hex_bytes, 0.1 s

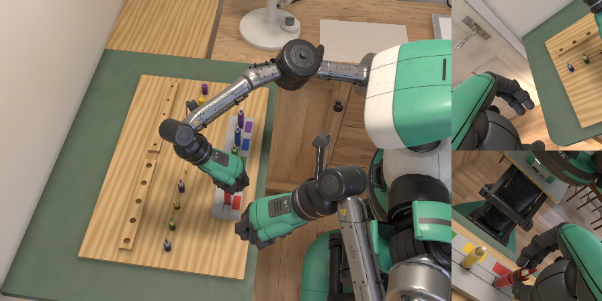R 2 1004 656, 0 100 -2, 99 0 -11, 18, tips 15 31 125, 23 63 126, 6 64 126, -10 40 66, -21 39 59. L 75 841 443, 1 100 1, 100 -1 -1, 42, tips 15 -18 124, 23 -75 125, 6 -75 125, -10 -40 66, -21 -39 59. Base. Camera 1121, 0 80 60, 100 0 0

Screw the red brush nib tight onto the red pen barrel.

8037FE7FC800800800E7380181F8018007E28008007E0804800800800800800800800800800800800800908800800800800800800800800800800800800800800800800800800
